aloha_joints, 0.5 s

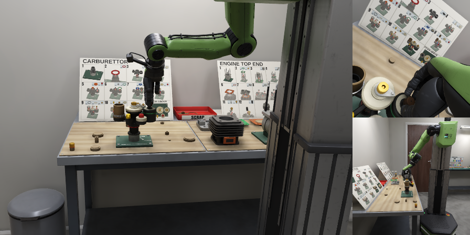R joints -23 37 118 -96 100, 292 -404 151, 0 5 -100, 9 -100 -5, 17, tips 17 30 124, 23 62 125, 6 62 124, -10 41 61. Torso joints 859. Base. Camera 220 719 414, -2 -96 -27, -100 1 4
[-0.404, 0.649, 2.058, -1.675, 1.743, 0.18, 0.017, 0.030, 0.124, 0.023, 0.062, 0.125, 0.006, 0.062, 0.124, -0.010, 0.041, 0.061, 0.859, 0.000, 0.000, 0.000]

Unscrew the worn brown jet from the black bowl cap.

[-0.256, 0.568, 1.968, -1.942, 2.016, 0.11, 0.016, 0.035, 0.123, 0.024, 0.062, 0.125, 0.006, 0.061, 0.125, -0.010, 0.041, 0.066, 0.859, 0.000, 0.000, 0.000]
